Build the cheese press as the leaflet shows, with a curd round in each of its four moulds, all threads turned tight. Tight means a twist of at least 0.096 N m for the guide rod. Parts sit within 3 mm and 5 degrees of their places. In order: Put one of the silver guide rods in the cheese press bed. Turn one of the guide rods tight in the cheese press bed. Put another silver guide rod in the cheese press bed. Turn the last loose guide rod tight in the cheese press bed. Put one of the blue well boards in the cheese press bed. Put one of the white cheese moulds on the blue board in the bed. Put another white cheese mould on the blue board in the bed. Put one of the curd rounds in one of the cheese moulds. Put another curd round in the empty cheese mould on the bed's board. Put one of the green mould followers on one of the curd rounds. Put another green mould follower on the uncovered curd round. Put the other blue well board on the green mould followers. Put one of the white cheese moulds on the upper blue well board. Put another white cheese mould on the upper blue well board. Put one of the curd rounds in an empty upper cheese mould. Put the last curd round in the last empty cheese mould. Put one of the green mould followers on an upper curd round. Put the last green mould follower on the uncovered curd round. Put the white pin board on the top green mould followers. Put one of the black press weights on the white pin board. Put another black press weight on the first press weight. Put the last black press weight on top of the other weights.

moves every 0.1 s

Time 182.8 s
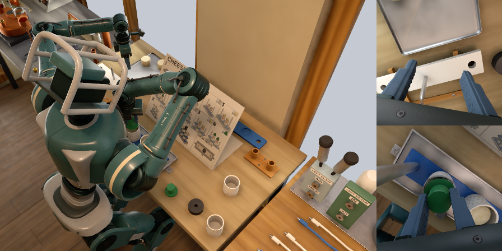C551 R446771470499598517600500504030e506682432 L433770556500600500525500403063e361715534

hold
hold
hold
R500501500
hold
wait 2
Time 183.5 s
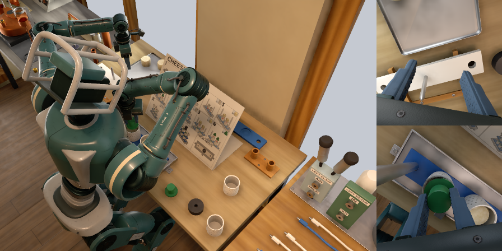C551 R447771471500598518600499505030e506681432 L433770556500600500525500403063e361715534

Re495495499
Re488485496
Re482480494
Re480479493
Re480481493
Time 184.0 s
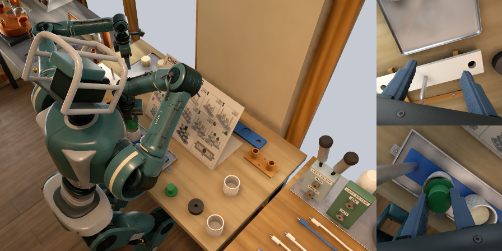C551 R446771471500598518600499505030e500674429 L433770556500600500525500403063e361715534

R500499500499501501500e487488495
hold
hold
hold
hold
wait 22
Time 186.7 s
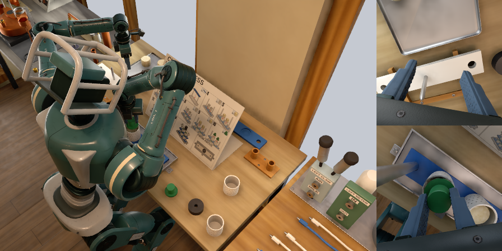C551 R446771471499599517600500504030e496671428 L433770556500600500525500403063e361715534

R499502499500496500500
R498505499500493500500
R499506499500492500500
R500506499500493500500
R500509500500496500500
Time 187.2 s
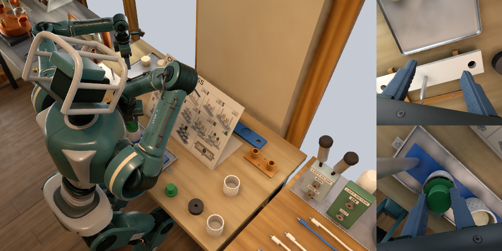C551 R446773470497599517599500516030e498673429 L433770556500600500525500403063e361715534

R500513500
R500513500
R500510500
R500506500
hold
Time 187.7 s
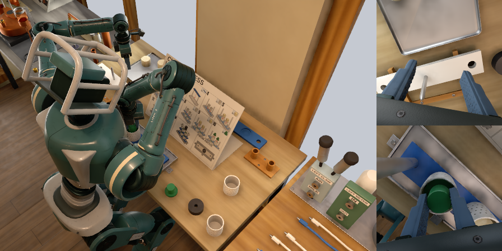C551 R446779470497599517599500516030e496675432 L433770556500600500525500403063e361715534

hold
hold
R500500500500500500540 L512502501501502499488
R500500500500500500540 L526505502501504498500
R500500500500500500539 L540507503501506497500
L549508503501508496500e541495508
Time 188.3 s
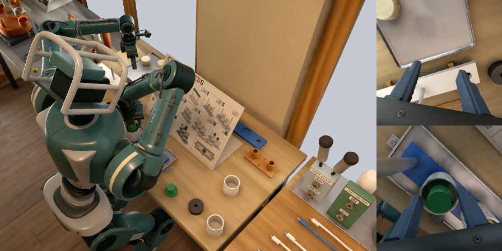C551 R446779470497599517599500516054e496675432 L443772556503600501519500402051e369714537

R500500500 L553508503501509496500
R500498500 L554508504501509495500
R500489500 L555510504500509495500
R502480500e507492489 L554510504500509495500
R510478497499501500500e513491483 L554510503501509495500
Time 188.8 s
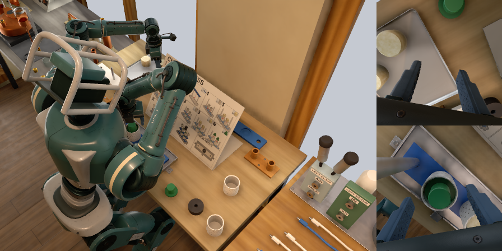C551 R446774470497599517599500516075e498673430 L472777559511599500502499400051e395715538

R519480494499503500500 L552511503501509495500
R531482491498505500500 L544512502500508495500
R542485488497506500500 L533511502500506496500
R547490486497507500500 L518506502
R549492485497508499500e529501464 L506502501
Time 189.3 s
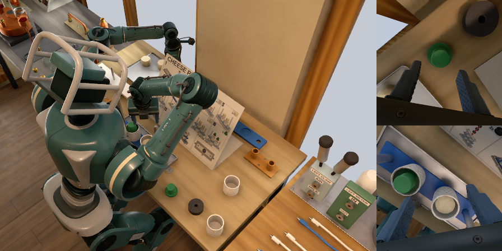C551 R465765465498599513600501507075e513672414 L493783560517599498490499400051e414721534

R548494485497508499500e525502463
R549495485497507500500e524506462
R548498482497507500500e523509462
R547500479497507499500e520510462
R545503476497506499500e517511462
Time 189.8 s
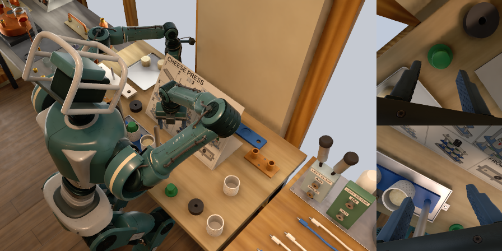C551 R491763455500600508600501493075e526676393 L493783560517598498490500400051e414721535

R543505474497506500500e519519459
R542507471498506500500e523532456
R541508470498505500500e523542454
R541508469497505500500e517542454
R540508469497506499500e510540456
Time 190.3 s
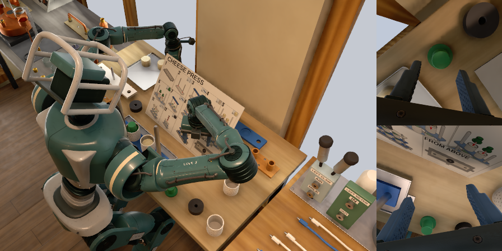C551 R514767439499600504598501483075e537694368 L493783560517598498490500400051e414721535

R540508469498506499500e503535457 L500500500
R538507470498505500500e498531462
R532506474498504500500
R525505480498504499500
R513503490
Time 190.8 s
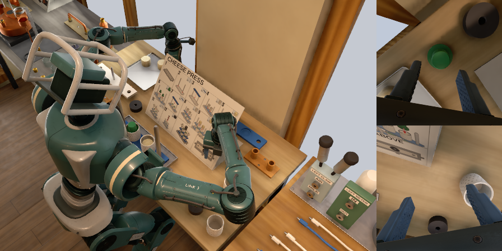C551 R533770424500600501596501474075e536709349 L493783560517598498490500400051e414721534

R504501497
hold
hold
L502510498e503501499
L504520497
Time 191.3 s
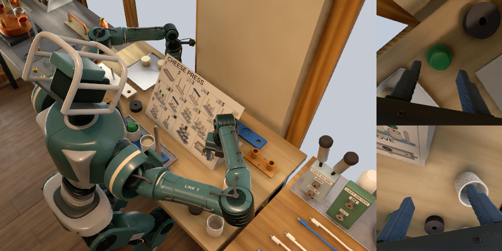C551 R534770424500600500596500473075e536709349 L493786559517599498490500400051e414721534

L505523498
L504520499
L503517499
L503513500
L502508500
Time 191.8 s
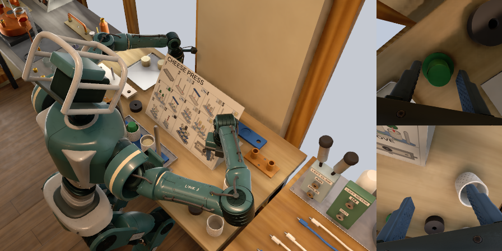C551 R534771424500600500596500473075e536709349 L495795559517599498490500400051e417727533

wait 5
L499500501
hold
hold
hold
L500500500500500500460
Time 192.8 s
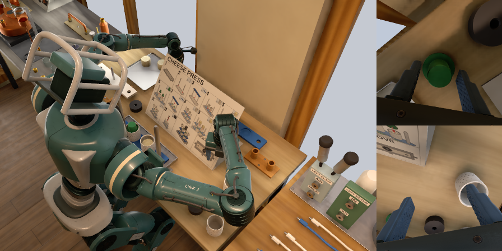C551 R534771424500600500596500473075e536709349 L495795559517598498490500400051e417727533

L500500500500500500460
L500500500500500500460
L500500500500500500462
hold
hold
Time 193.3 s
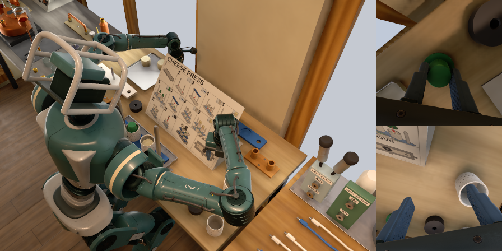C551 R534771424500600500596500473075e536709349 L495795559517598498490500400030e417727533

L500495500
L499488500
L493480499
L481474497500501500500
L469472493e463479511
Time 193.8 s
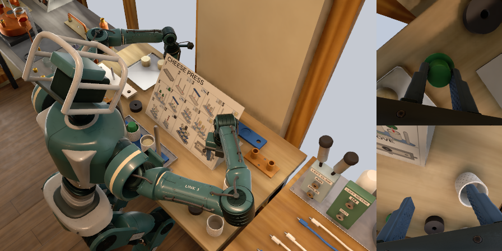C551 R534771424500600500596500473075e536709349 L489786558517598499490501401030e411723535

L462474488
L458477482499501500500
L457478477499502501500
L459479471
L462479464e459489498
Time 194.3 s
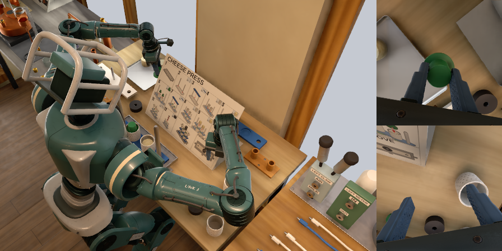C551 R534771424500600500596500473075e536709349 L467773545518598499488501401030e386715539

L467481459499501500500e465489496
L472483456
L478485453499501501500
L483486450
L488487448
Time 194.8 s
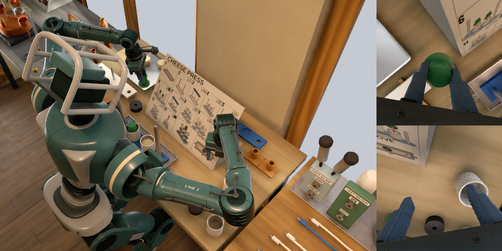C551 R534771424500600500596500473075e536709349 L455764520518598498487501401030e372711537

L493490447e508489499
L498492445e517486500
L502495444500501501500e529484500
L506499445e538483499
L508502445499501500500e544483496
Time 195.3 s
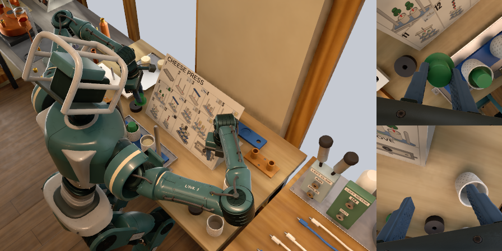C551 R534770424500600500596500473075e536709349 L456762490517599498486501401030e384703536

L510505445
R500500500 L511508447500501500500
L512512447
L512515448499501499500
L511516453499501499500e553496475
